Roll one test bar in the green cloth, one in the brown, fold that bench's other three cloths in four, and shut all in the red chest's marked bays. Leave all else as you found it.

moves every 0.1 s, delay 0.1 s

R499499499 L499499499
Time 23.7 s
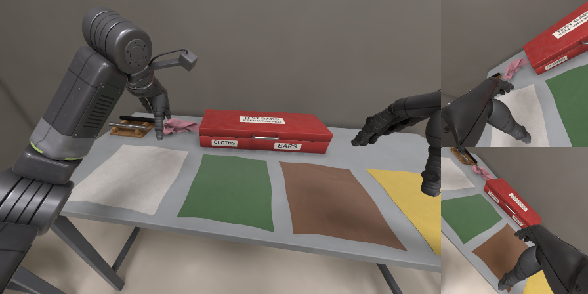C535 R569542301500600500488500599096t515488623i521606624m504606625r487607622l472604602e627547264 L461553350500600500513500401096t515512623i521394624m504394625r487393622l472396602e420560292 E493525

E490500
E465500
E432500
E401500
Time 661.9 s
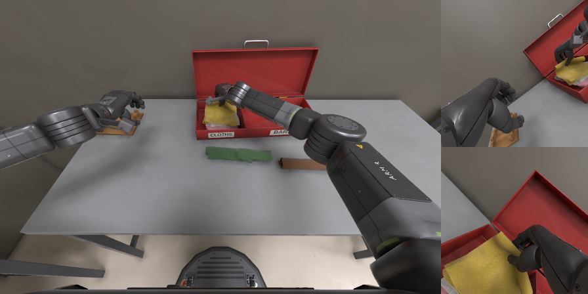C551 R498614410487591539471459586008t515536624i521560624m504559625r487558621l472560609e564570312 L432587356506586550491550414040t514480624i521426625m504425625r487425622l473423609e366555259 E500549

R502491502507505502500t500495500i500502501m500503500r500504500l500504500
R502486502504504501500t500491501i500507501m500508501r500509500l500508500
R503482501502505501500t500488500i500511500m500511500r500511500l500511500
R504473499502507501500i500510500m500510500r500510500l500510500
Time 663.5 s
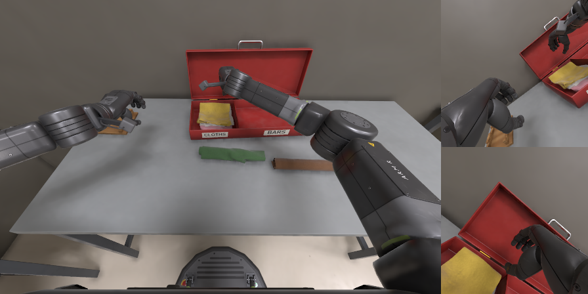C550 R503595411494586550488450586040t515519624i521574625m504574625r487575621l472576609e567568312 L433587356506587550491550414040t514480624i521426625m504425625r487425622l473423609e366555260 E500549

L502499499 B500442499
B500443500
B500451499
B500460499
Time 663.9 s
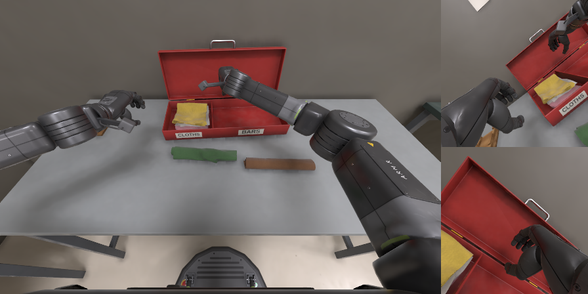C551 R501595411493586550489450586040t515519624i521574625m504574625r487575621l472576609e563568312 L431587356505587550491550414040t514480624i521426625m504425625r487425622l473423609e362555259 E500549

R497498499 B500472500
B500486500
hold
hold
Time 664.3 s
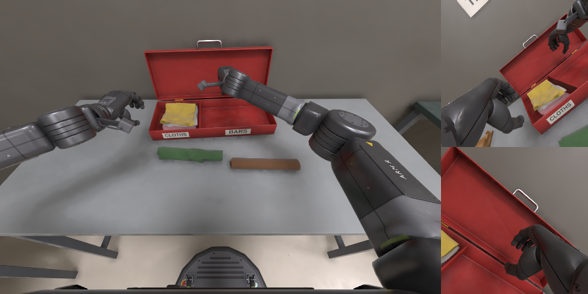C551 R500595411493586550489450586040t515519624i521574625m504574625r487575621l472576609e564568312 L431587356505587550491550414040t514480624i521426625m504425625r487425622l473423609e364555259 E500549

hold
hold
hold
hold
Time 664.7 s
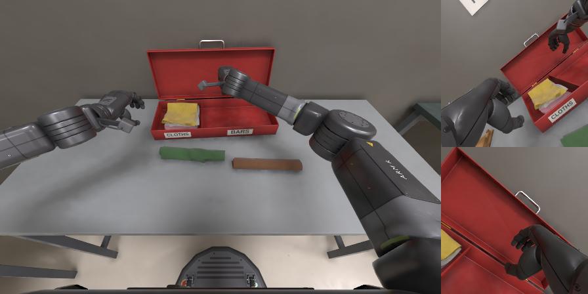C551 R501595411494586550488450586040t515519624i521574625m504574625r487575621l472576609e567568312 L432587356506587550491550414040t514480624i521426625m504425625r487425622l473423609e367555259 E500549

hold
hold
hold
R499499493499500500500t500499500i500501500m500501500r500501500l500501500 L502500498499501500500t501502500i500499500m500499500r500498500l500498500
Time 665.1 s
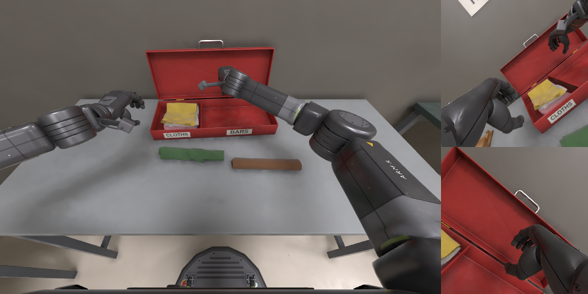C551 R501595411493586550489450586040t515519624i521574625m504574625r487575621l472576609e566568312 L432587356506587550491550414040t514480624i521426625m504425625r487425622l473423609e367555259 E500549

R498499486498499501500t500497500i500503500m500503500r500503500l500503500 L504502497498501499500t501504500i500497500m500497500r500497500l500496500
R495500476496499502500t500496500i500504500m500504500r500504500l500504500 L506504496496502499500i500496500m500496500r500496500
R493501467494499502500t500498500i500502500m500502500r500502500 L508506495495503498500
R489502460493499503500t500496500i500503500m500504500r500504500l500504500 L509508494493504497500t500503500i500497500m500497500r500497500l500497500
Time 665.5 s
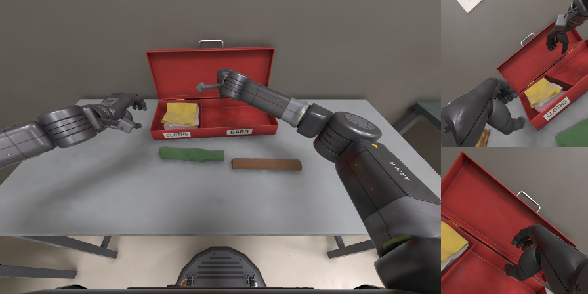C551 R499595403491588546489453588046t515516624i521577625m504577625r487578621l472580609e569568312 L433589355508589546489546412047t515484624i521422625m504422625r487422622l473420609e367555259 E500549

R488503456492498503500t500498500m500502500r500502500l500502500e512502497 L510511494492504497500
R487504453491498503500t501496500i500504500m500504500r500504500l500504500e511501497 L511512494492504497500t500504500i500496500m500497500r500496500l500496500
R489504453490499503500i500502500m500502500r500502500l500502500e506503498 L511513494491504497500i500498500r500498500l500498500
R489505455490499503500t500495500i500504500m500504500r500504500l501504500e505504498 L511513495491504498500t500504500i500496500m500496500r500496500l500497500
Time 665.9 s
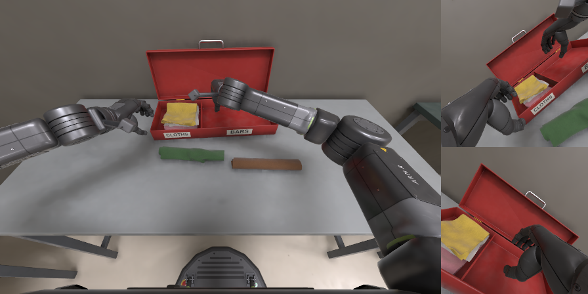C550 R493597384486593535488463592053t515513624i521581625m504581625r487581621l472584609e574570310 L438595352515593534486536408054t515487624i521419625m504419625r487418622l473416609e367555261 E500549

R491505460491498503500t500498500i500502500m500502500r500502500l501501500 L512512496492503498500t500502500i500498500m500498500r500498500
R492507463491498503500t500495500i500505500m500505500r500505500l501504500 L514513496492503498500t500504500i500496500m500496500r500496500l500497500
R493509465491499503500t500498500i500502500m500502500r500502500l500502500 L515515496491503498500t500502500i500498500m500498500r500498500
R493513465491499503500t500495500i500505500m500505500r500505500l500502500 L516515497491503497500t500504500i500496500m500496500r500496500l500497499
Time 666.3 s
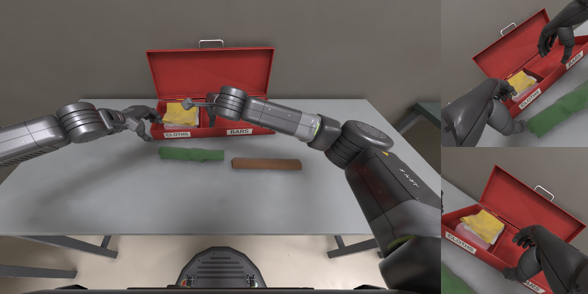C551 R489600367481596522488475596062t515509624i521585625m504585625r487586622l473588609e577573309 L443601350519596521482524405061t515491624i521415625m504415625r487415622l472412609e369555265 E500549

R493517465490499503500t500498500i500502500m500502500r500502500l500502500e500510497 L518516497491503497500t500502500i500498500m500498500r500498500l500499500
R494519468490499503500t500494500i500506500m500506500r500506500l500505498e500510496 L518517497491503498500t500504500i500497500m500496500r500496500l500497499
R495521472491499503500t500497500i500502500m500502500r500502500l500503499e500513495 L517518497491502498500t500502500m500498500r500498500l500499500
R497521479493500502500t500494500i500506500m500506500r500506500l499506498e499514495 L513519498493501499500t500504500i500496500m500496500r500497500l500497499
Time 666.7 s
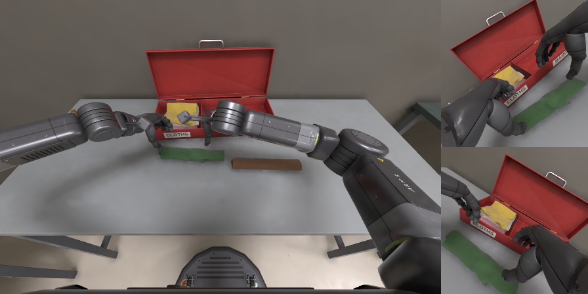C550 R486608352477597508488488599072t515504625i521590625m504590625r487591622l473590609e577578308 L450609349524597506479511403068t515494624i521412625m504411625r487411622l473410609e372557272 E500549

R498522486494500501500i500504500m500504500e499511496 L508520499495501500500
R499523493496500500500 L504522499496501500500
R500526497497500500500 L502525499
R501527499 L501527499498500501500
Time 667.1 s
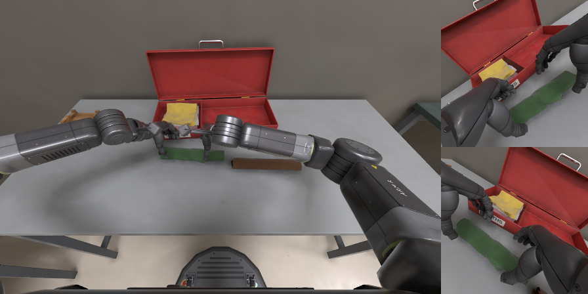C550 R484619347476597501488496599080t515499624i521594625m504594625r487595622l472595607e577583305 L453619348525597498477504403074t515497624i521409625m504408625r487409622l472407608e375559276 E500549

R501526500499500500500 L501526499
R501521500499500500500 L501521499
R501514499 L501514499500500500500e502502503
R501507498 L501506499e501500502
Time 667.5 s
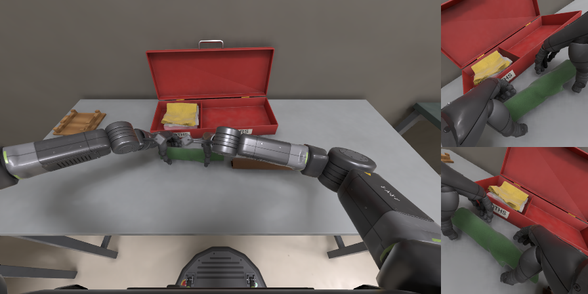C550 R484629347476597499488498599081t515499624i521594625m504594625r487595622l472595607e577588303 L453630348524597496477502403074t515497624i521409625m504408625r487409622l472407608e377564278 E500549

R501502499500500500500
Lr501499500
hold
Rt500502500i500497500m500497500r500497500l501498501 Lt500496500i500503500m500503500r500502500l500503501
Rt500505500i500495500m500495500r500495500l501496502 L501500500t500495500i499502500m500501500r500504500l500505501
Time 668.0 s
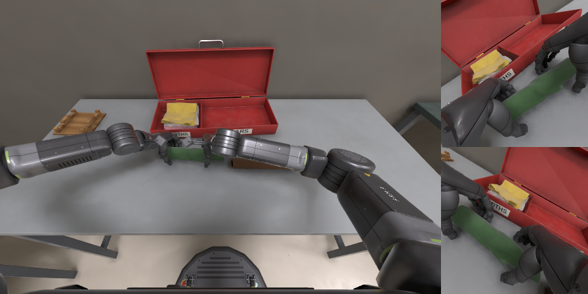C550 R484630347476597499488498599081t515499624i521594625m504594625r487595622l472595607e576589303 L453630349524597497477502403074t515498624i521409625m504408625r488409622l472407608e377564278 E500549

Rt500507500i500493500m500492500r500492500l500493502 L501500501t501484500i499508500m500504500r500506500l500505501
R501500500t500510500m500495500r500494500l500496501 L501501501t501473498i499514500m500508500r500507500l500504500
R501501500t500506500i500493500m500493500r500493500l500495501 L501501501t502470495i500517499m500511499r499507500l500504500
R501501500500500500500t500509500i500490500m500490501r500489500l500494500 L501501501t502468490i500520497m500515498r499510500l500508500
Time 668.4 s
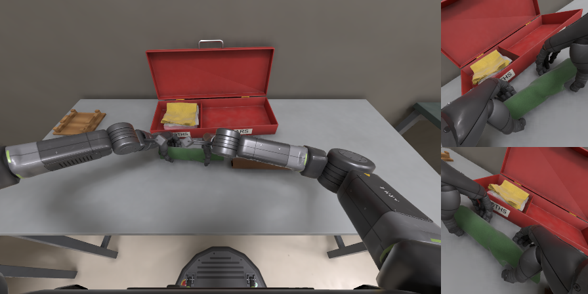C550 R484630347476597499488498599067t515506625i521587625m504588625r488589621l472589609e576589303 L453630349524597497477503403051t516481624i520418625m504413625r488413621l472413609e377564278 E500549

R501501500t500505500i500493500m500488501r500487500l500492500 L501502501t502473489i500521495m500516498r499514500l500511500
Rt500509500i500491500m500488500r500488500l500489500 L501502501500499500500i500520495m500513498r500514500l500511500
R501502499t500509500i500495500m500495500r500495500l500495500 Lt502482493i500519496m500509499r500512500l500508500
Rt500503500i500495500m500495500r500496500l500495500 Lt502484495i499518497r500508500l500505500
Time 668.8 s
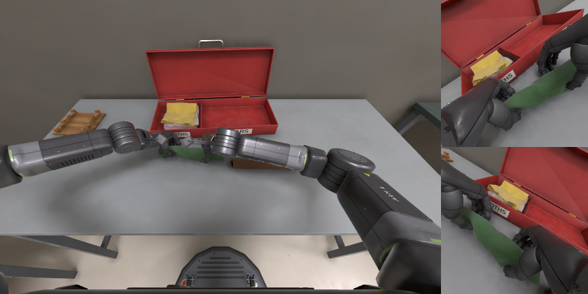C550 R484630348476597500488497599047t515515625i521577625m504577625r488576621l472579609e576589303 L453630351524597498478503403024t516465621i521425625m504426624r488424621l472425609e377564279 E500549

Rt500503500i500497500m500496500 Lt501489497i499514498m500507500r500506500l500504500
Rt500506499i500496500m500498500r500494500l500495500 Lt501485495i500515497m500508499r500505500l500504500
Rt502522494i499488497m500494498l500495500 Lt502472488i500522494m501511497l500504500
Rt503535487i499481494m500490497r500495500l500495500 Lt503468486i500522493m501511497r500504499
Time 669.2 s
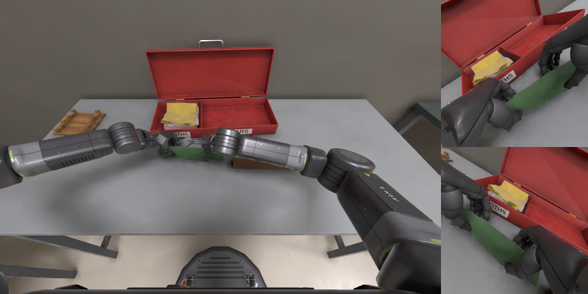C550 R484630348476597500488497599036t515522624i521572625m504573625r488572621l472573609e576589303 L453630351524597498478504403024t517468623i521429625m504430625r488432621l472431609e377564279 E500549

Rt504534486i499480494m500489497r500495500l500496500 Lt502468485i499523493r500504499
Rt503531487l500497500 Lt502468485i499524493m500511497l500501500
Ri500478494m500491498r500497501l500498500 Lt501466484m500511497l500502500
Rt502531486i500476493m500490497r500497501l500498500 Li499523493
